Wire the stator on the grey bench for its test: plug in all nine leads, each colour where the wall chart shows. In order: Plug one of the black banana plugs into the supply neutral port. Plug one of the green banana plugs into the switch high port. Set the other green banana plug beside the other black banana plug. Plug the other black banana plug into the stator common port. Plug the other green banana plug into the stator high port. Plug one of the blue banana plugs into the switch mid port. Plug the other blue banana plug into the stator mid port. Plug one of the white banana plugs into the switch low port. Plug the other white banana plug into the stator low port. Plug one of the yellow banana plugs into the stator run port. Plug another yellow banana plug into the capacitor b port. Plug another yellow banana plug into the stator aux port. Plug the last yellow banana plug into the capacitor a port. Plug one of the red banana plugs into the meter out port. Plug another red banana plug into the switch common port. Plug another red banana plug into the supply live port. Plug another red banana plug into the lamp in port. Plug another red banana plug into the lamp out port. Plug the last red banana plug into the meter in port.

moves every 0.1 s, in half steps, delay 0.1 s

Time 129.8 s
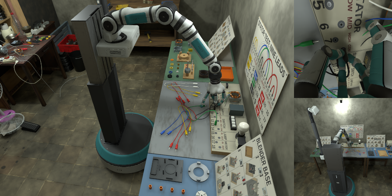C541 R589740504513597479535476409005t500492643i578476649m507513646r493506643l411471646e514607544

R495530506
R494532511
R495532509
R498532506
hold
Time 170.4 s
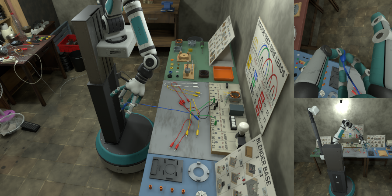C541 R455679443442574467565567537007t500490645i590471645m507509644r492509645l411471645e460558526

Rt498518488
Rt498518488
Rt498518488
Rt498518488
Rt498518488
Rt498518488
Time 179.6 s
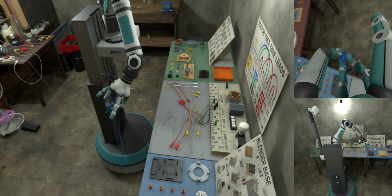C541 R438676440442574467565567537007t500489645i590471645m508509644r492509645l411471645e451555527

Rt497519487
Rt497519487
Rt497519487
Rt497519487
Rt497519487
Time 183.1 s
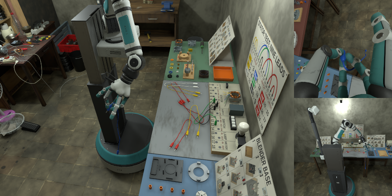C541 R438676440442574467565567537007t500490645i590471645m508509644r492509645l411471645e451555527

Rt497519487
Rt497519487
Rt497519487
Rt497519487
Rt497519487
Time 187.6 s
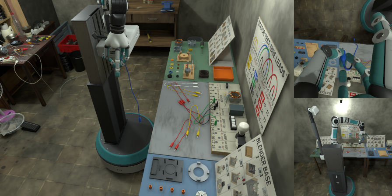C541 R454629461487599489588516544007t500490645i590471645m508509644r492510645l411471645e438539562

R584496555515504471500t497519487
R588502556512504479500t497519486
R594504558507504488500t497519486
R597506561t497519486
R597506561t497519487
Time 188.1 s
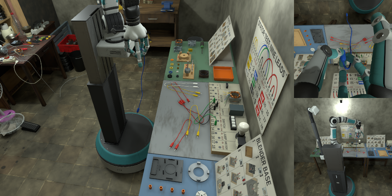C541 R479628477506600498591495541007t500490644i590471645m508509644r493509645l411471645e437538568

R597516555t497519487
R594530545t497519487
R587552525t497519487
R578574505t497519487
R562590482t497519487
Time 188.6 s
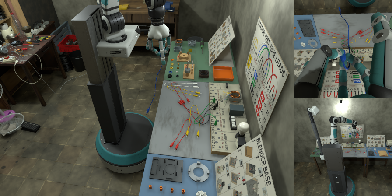C541 R505636488506600499591495541007t500490645i590471645m508509644r493509645l411471645e442539566

R546598467t497519487
R538600461t497519487
R536598460t497519487
R542596459t497519487
R548596461t497519487
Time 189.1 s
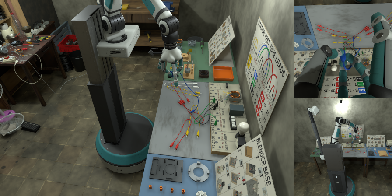C541 R518663479506600499591495541007t500490645i590471645m508509644r493509645l411471645e457546548

R552594462t497519487
R555590465t497519487
R558588464t497519487
R561588467t497519487
R568586472t497519487
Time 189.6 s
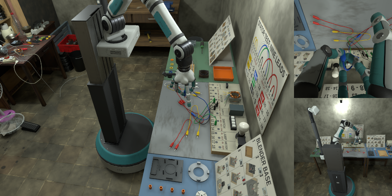C541 R534688469506600500591495541007t500490645i590471645m508509644r493509645l411471645e474562531

R573582481t497519487
R581576494t497519487
R585570505t497519487
R589562519t497519486
R593556527t497519486
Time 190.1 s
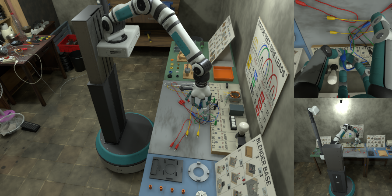C541 R556709466506600500591495541007t500490645i590471645m508509644r493509645l411471645e490584523

R591556530t497519487
R588560528t497519487
R575562521t497519487
R559562513t497519487
R538558504t497519487
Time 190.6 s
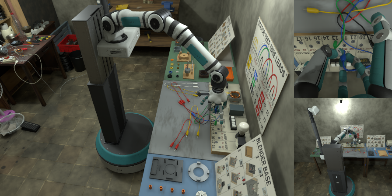C541 R579725473505600499591495541007t500490645i590471645m508509644r493509645l411471645e504608525

R521548499t497519487
R507528498t497519487
R500508500t497519487
Rt497519487
Rt497519487
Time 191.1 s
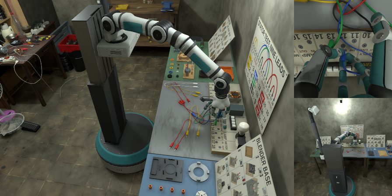C541 R584734472506600499591495541007t500490645i590471645m508509644r493509645l411471645e506623525

Rt497519487
Rt497519487
Rt497519487
Rt497522484m486486486r517479481
R499502502500500497500t497523482m485484485r518478479
R499508502501498496500t497524481m485484484
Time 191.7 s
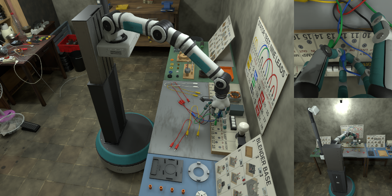C541 R584734472506600499591495541007t500490645i590471645m508509644r493509645l411471645e506623525

R497510500501498496500t497524481r518478478
R497510500t500526479m486482484r515480482
R499510502
R499508502
R499508502
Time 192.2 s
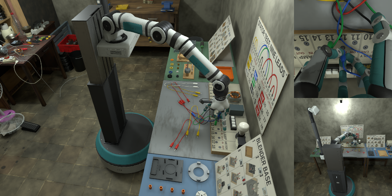C541 R584737472509600499590492542006t500490644i590471645m508508644r492509645l411471645e506624525

R497508500
R497506500
hold
R499504502
hold
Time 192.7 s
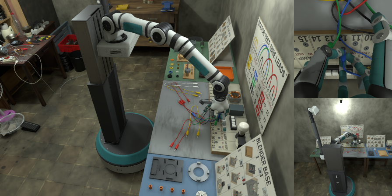C541 R584738472509600499590492542006t500490644i590471645m508508644r492509645l411471645e506626525

hold
R497506500
R497510500
R496514502
R494516501
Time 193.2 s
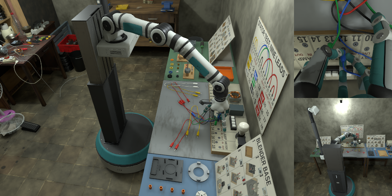C541 R584739472509600499590492542006t500490644i590471645m508508644r492510645l411471645e506627525

R492518501
R490520500
R493522499
R497524500
R496522499
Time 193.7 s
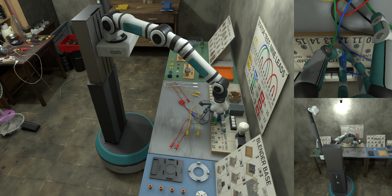C541 R584741472509600499590492542006t500491644i590471645m508508644r493510645l411471645e506629525

R493522499
hold
R493522499
hold
hold
R494510501t500522483i501500499m486484486r514481484l499500499
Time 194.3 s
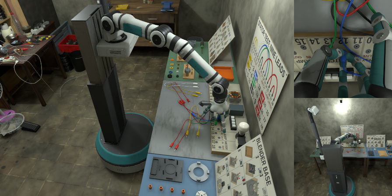C541 R584741472509600499590492542006t500491644i590471645m508509644r493510645l411471645e506630525

R499500502t500510492i510497495m493493494r507490492l490497494
R500498500t500494501i517495490m501504501r498503500l483495489
Rt500488503i521493485m505510503r494508502
R496496499t500487503m505511503r494510502l488496491
R496492499t500488503i508498493m505509503r495508502l491497493
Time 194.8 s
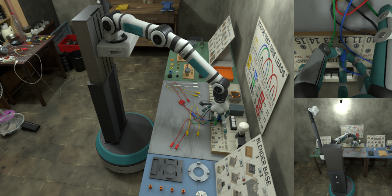C541 R584741472509600499591492542013t500486644i604466637m509512645r491512645l398467637e506629525

R497484500t500492502i504499496m502503501r498503501
R498476503t500495501
R498462503l497499498
R497446500t500502500m499499500r501499500
R497426500t500506498i500500501m498497499r502497499l500499500
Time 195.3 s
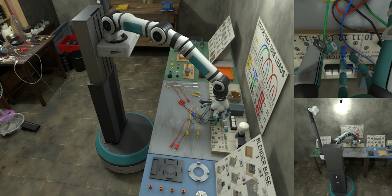C541 R584736472509600499590492542033t500473647i612464629m513519647r486519647l388464630e506624525

R491416505t500503499m500499500r500499500l500499500
R466432521500498503500t500503500
R437456539501494506500t500501500
R417484552501492508500t500501500l500501500
R405510558500492510500
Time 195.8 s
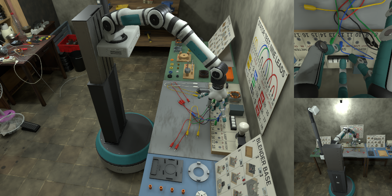C541 R577719476507600499590494544028t500478647i613464629m513518647r487517647l387463629e503600527

R409530556500492510500i500500499
R421534550501494508500
R438534538501496506500
R454532527
R472520516i500500501
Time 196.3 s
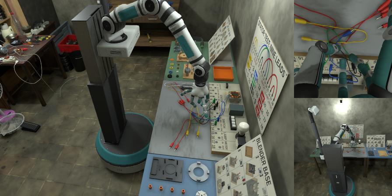C541 R555726490501600499587500549028t500478647i612464629m513518647r487517647l387464629e499587530

R489508507
Ri500500501
hold
Rm499499500r501500500
R498516506500504500500t500502499m499498499r501499499
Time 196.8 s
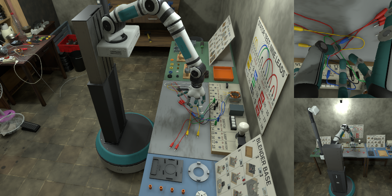C541 R552729492500600500587500549028t500478647i613464630m513518647r487517647l387464629e499587530

R497542513501510498500t500501500m499500500r501500500
R497558513m499499499r501499499
R499560507500504500500t500504498i499500501m497497498r502497498l503501503
R499554502t500506497i495502504m497495497r503495497l506502505
R497544500i492502507m497496498r503496498
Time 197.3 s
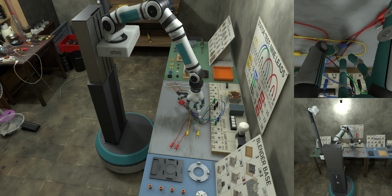C541 R552740494500600500589500545024t500480646i612464630m512516646r488516646l388464629e502595529

R497532500l506502505
R499522502i494502505l506502505
R500512500t500494503i498501502m503504503r497504503l501500501
R499506502t500495503i508498493l493497494
R497502500
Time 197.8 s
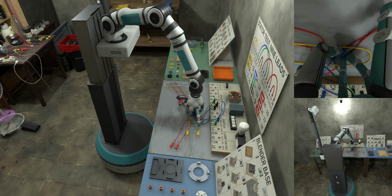C541 R552749494500600500590500545016t500484644i603466637m509513644r491513644l396467637e504602527

Rt500498501
Rt500501501m500499501r501498500
Rt500504500m498497500r503496500
hold
Rt500505500m497496500r503496500
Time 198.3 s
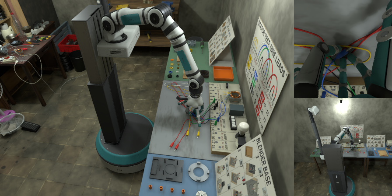C541 R552749494500600500590500545021t500481647i611464631m511514646r489515647l388463630e504602527

Rt500505500m497496500r503496500
Rr503496500
Rt500499500m497495500r500499500
Rm497495499
Rt500502499m499498499r501497499
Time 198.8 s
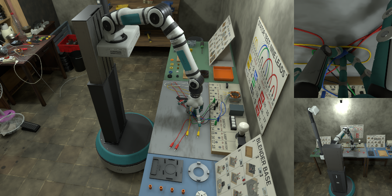C541 R552749494500600500589500545012t500486647i611464631m508511647r492512648l388463630e504602527

Rt500507497i501499499m497497497r503495497l501500501
Rt500510496i498501502m496495496r505493496l504502504
Ri494502505l506502505
Ri492503506l507503506
Ri493502506l506502505
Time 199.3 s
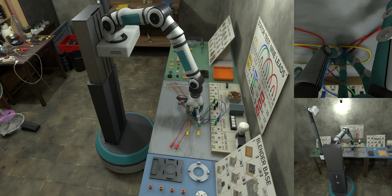C541 R552749494500600500590500545009t500487647i609465633m507510647r493510647l391464632e504602527

Ri494502505l506502505
Ri494502504l506502504
hold
R497498500i499500501l503501502
R489488501l505502503
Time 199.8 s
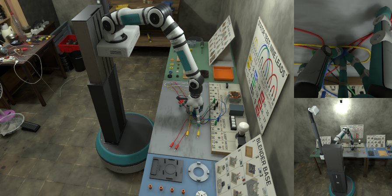C541 R552749494500600500589500545009t500487647i597469642m507510647r493510647l400468640e504602527

R478480503l506502503
R461482505i503499498l504501502
R445492508500498500500l504501502
R440500512500496500500l504501502
R442504513500492500500
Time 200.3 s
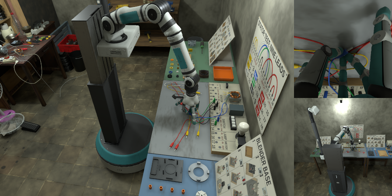C541 R544746495500600500589500545009t500487647i598468641m507510646r493510647l406469643e501596527

R444510517500480500500
R443512524500472500500
R444508530500468500500l502501501
R444504533500468500500
R443500531499468502500
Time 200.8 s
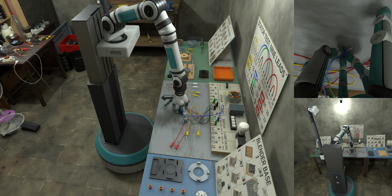C541 R528749501501600500579499562009t500487647i599468641m507510646r493510647l410471645e498592525

R443500531499468502500
R445498531502468501500
R449500529500472500500
R459500524500478500500
R471498518500484500500t500505498m498497498r502496498
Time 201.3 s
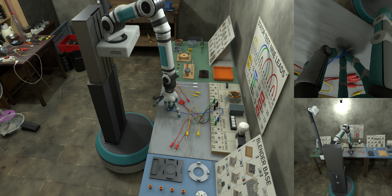C541 R514749509500600500557500582009t500487647i599468641m507510646r493510647l411471645e495588525

R484498508500492500500t500501500m500499500r501499500
Rt500499500i501500500m500501500r500501500
Rm501501500r500501500
R499500502t500499499r499501499
Rm501501500
